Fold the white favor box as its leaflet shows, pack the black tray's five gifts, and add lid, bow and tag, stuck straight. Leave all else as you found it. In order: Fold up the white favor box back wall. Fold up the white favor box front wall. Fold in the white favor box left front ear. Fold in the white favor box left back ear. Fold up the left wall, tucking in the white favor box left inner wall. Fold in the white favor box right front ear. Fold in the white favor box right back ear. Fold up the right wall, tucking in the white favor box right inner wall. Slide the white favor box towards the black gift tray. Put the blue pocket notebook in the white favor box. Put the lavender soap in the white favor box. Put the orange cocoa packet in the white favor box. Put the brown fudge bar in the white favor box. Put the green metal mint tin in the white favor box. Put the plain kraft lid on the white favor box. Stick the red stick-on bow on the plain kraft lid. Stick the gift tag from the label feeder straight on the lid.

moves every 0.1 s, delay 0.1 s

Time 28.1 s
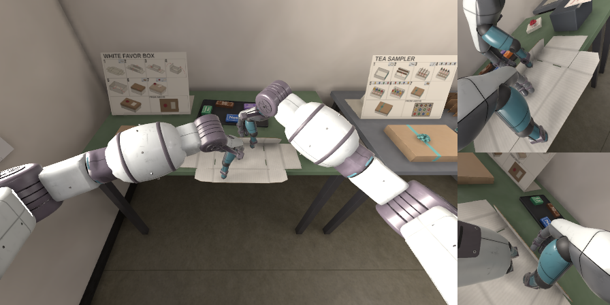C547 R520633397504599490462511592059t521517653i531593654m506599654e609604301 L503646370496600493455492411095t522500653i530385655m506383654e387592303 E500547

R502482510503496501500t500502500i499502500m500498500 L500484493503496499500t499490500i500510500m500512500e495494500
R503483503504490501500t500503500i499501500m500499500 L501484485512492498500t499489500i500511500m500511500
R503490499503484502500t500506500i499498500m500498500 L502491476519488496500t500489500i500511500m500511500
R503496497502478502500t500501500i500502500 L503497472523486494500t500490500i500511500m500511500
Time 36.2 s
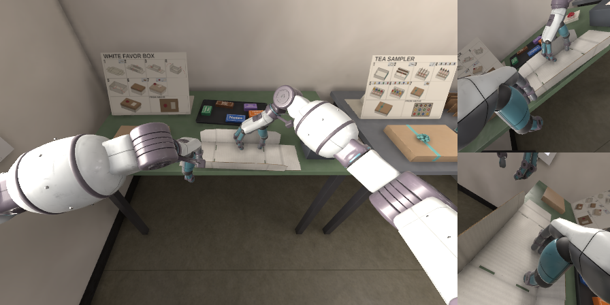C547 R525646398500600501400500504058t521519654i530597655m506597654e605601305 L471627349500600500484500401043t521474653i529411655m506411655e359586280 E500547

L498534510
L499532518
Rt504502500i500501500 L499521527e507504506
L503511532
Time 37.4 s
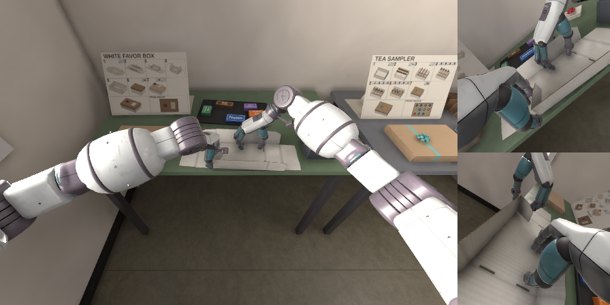C547 R525646398500600501400500504058t522519653i530597655m506597654e605601305 L485640371500600500483500401032t522469653i530417655m506416655e377595293 E500547

L506502499t500496500i500499500m500505500
Ri501500500 L506502499t500496500i500498500m500505500
L506501499t500501500m500505500
Rt503502501 L506501499m500505500
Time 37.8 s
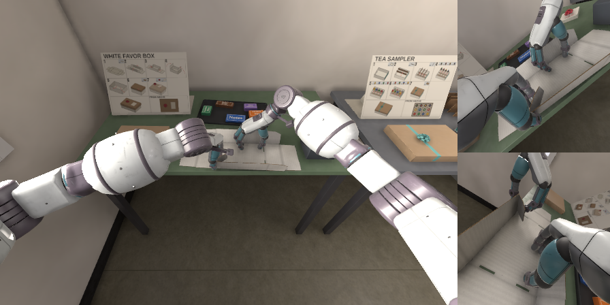C547 R525646398500600501400500504058t522519653i530597655m506597654e606601305 L488641370500600500483500401024t522465653i530418655m506422655e379596294 E500547

L506501499m500505500
L506502498t500493499i500504499m500501499
L506502499t501484496i500510497m500502498
L506501499t501483496i500511497m500502498
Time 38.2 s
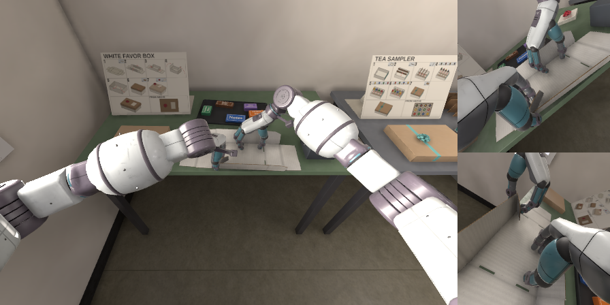C547 R525646398501600501400501504058t522519654i530597654m506597654e606601305 L491641369500600500483500401022t522466653i530418655m506428654e381597295 E500547

Ri500499500 L506501499i500508498m500503499
L506501499i500505499
Rt502502500 L506501499t501493498i500506498m500503499
L505501499t502490497i500508498m500503499
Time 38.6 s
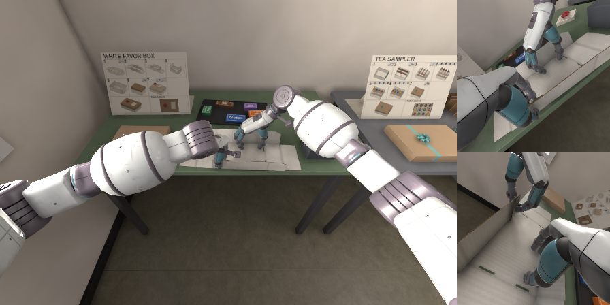C547 R525646398501600501400501504058t522519654i530597654m506597654e606601305 L493641368500600500483500401005t521453651i530427653m506430653e382598296 E500547

Rt503503499 L504502500t502486495i500510497m500504499
Ri499500500 Lt503483493i499512495m500504498
Lt504480492i499514495m500504498
Ri499501501 Lt504478491i500516494m500505498
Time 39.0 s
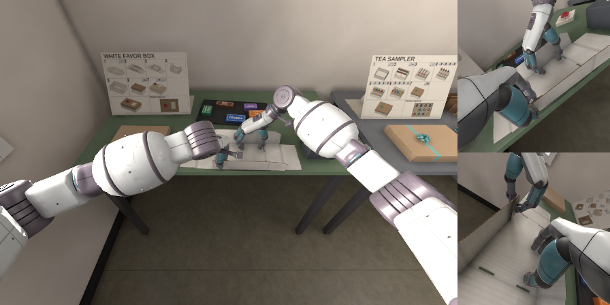C547 R525646398500600501400500504058t521518653i530596654m506597654e606601305 L494641368500600500484500401002t521453650i530427653m506433652e383598296 E500547

Rt503504500 Lm501505498
Lt503481493i500514495m501506498
L503501501499501501500t501494498i499505498m500502499
L503501502499501502500t499500500i499500500m499499500
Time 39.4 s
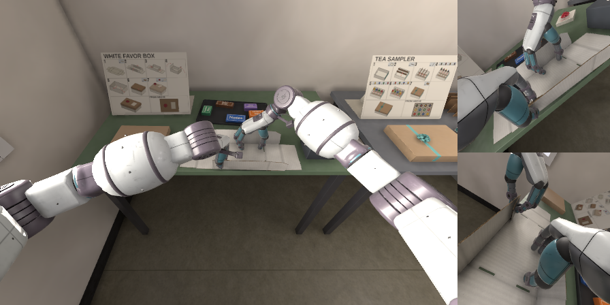C547 R525646398500600500400500503058t521518653i530596655m506597654e606601305 L494641368500600500484500401001t521452651i530427653m506433652e383598296 E500547

Rt503504500 L502501505t500501500i500499500e501495504
L500498507500500499500i500499500m500498500
Rt503504501i499501500 L498488507t501500500i500499500
L497479506t500502499i500497500m500496500
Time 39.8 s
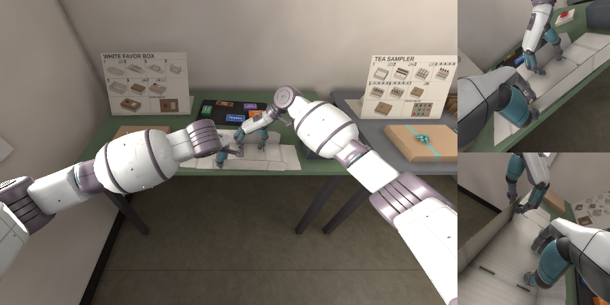C547 R525646398500600500400500503058t522519653i530597655m506597654e605601305 L494640369499600500483500401006t521455651i529426653m506432652e383597297 E500547

L495475513t500508501i500492501m500490501
L493479523t500515501i500488501m500485502
L489488536t501519502i501487501m500484502e501486510
L487496546t500511501e503488510
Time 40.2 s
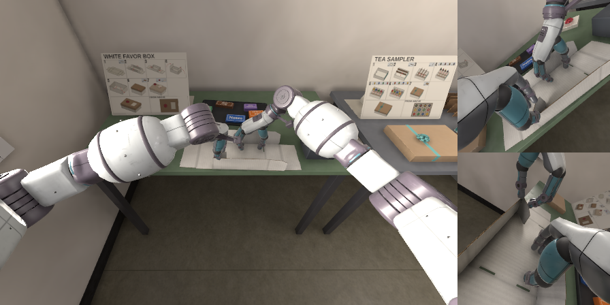C547 R525646398501600500400501503057t521519654i530597655m506597654e605601306 L492630375500600500483500401023t521463652i529418654m506422653e383593300 E500547

Rt503503500 L485499552t500504501e506490510
L485500553500499499500i500500501m500498500e509492511
L485501553i500501500e511493512
L485501553e513493512
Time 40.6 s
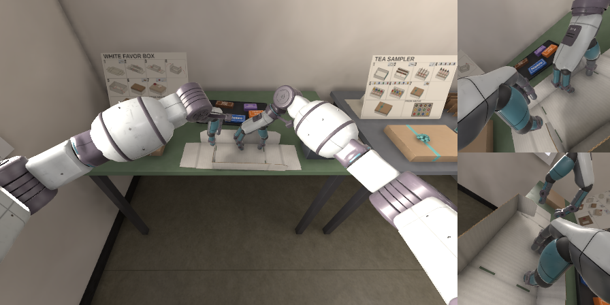C547 R525646398501600500400501503057t521519654i530597655m506597654e606601305 L485628395500600499484499401043t521474653i530409655m506411654e386587305 E500547

L485500554e515492513
L485502552501499500500e517492514
L487510543e515497511
L490518532e512502506
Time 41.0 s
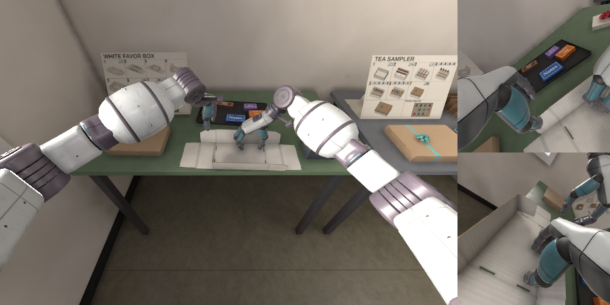C547 R525646398501600500400501503057t521519654i530597655m506597654e606601305 L479628417500600499484499401043t521474653i530411654m506411654e393584311 E500547

Rt503502499 L493527514e505509498
L496531497e496514491
L497526480e487514486
L499515471e481511484
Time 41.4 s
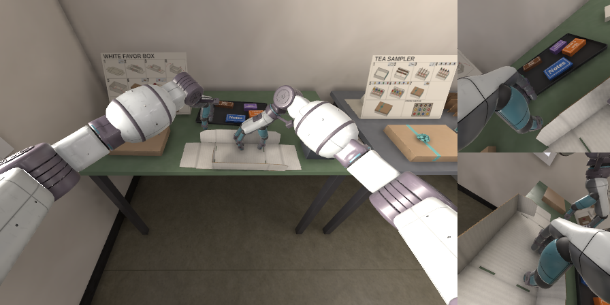C547 R525646398500600500400500503058t521519653i530597654m506597654e605601305 L475637424500600499485499401043t521473653i530411654m506411654e395586311 E500547

L505506468e484508486
L512505468e490507490
Rt501502501 L523503474t502503500
L531504481t503500500i500501500m500501500
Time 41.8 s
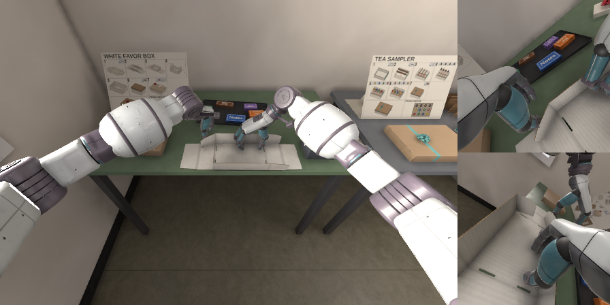C547 R525646398499600500400499503056t523520653i530595654m506596654e606601305 L477640411500600500485500401039t518470653i530411654m506411654e389590305 E500547

L533504490t502496500i500504500m500505500
L528502498t501496500
Rt500501500 L517502502t501497500i500504500m500505500
Rt499500500 L508502504t501503500i500504500m500505500
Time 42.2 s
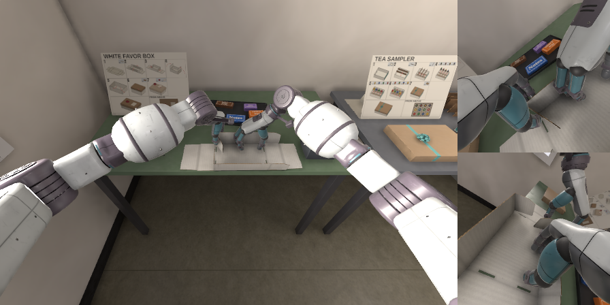C547 R525646398500600500400500504056t523521653i530597654m506597654e605601305 L489641405500600500485500401034t520468653i530414654m506415654e394593307 E500547

L503502504i500504500m500505500
L503501504i500504500m500505500
Rt498499500 L503501504i500504500m500505500
Ri499502501 L504502504i500504500m500505500
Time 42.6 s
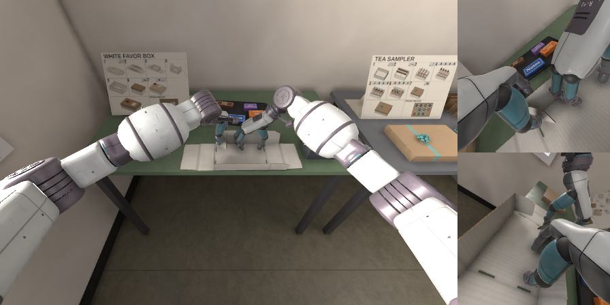C547 R525646398500600500400500504056t523520653i530596654m506597654e606601305 L492641406500600500485500401031t521471653i530418654m506421654e397593309 E500547

Li500505500m500505500
Rt498499501 L503502503i500505500m500505500
Ri500503500 L503502503t501495499i500502499m500501499
Rt497499500 L504502503t502485497i500506497m500502498
